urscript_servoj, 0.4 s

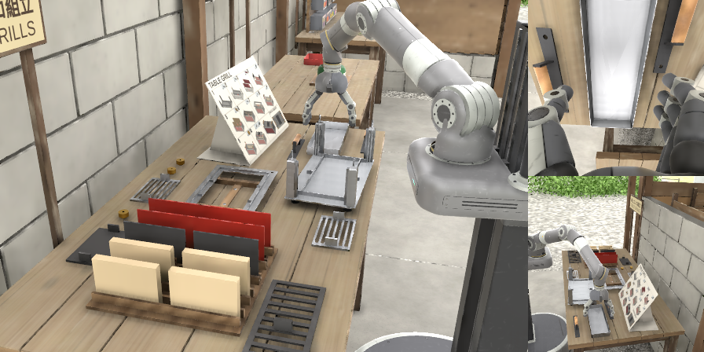R joints 55 60 -20 58 -2 77 -88, 365 -653 84, 0 0 -100, 99 -12 0, 140, tips 0 -83 176, 30 80 178, 0 80 178, -30 80 178. Torso joints 751. Base. Camera 367 1271 724, 11 -90 -41, -99 -12 1
servoj([0.9683, 1.0552, -0.3466, 1.0055, -0.0430, 1.3360, -1.5420])
rq_move(21)
set_thumb([0.000, -0.083, 0.176])
set_index([0.030, 0.080, 0.178])
set_middle([0.000, 0.080, 0.178])
set_ring([-0.030, 0.080, 0.178])
set_torso([0.751])
set_base([0.000, 0.000, 0.0000])

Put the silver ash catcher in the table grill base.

servoj([0.9758, 1.1047, -0.3319, 1.0070, -0.0166, 1.2708, -1.5227])
rq_move(72)
set_thumb([0.000, -0.070, 0.176])
set_index([0.030, 0.061, 0.178])
set_middle([0.000, 0.061, 0.178])
set_ring([-0.030, 0.061, 0.178])
set_base([0.000, 0.000, 0.0004])
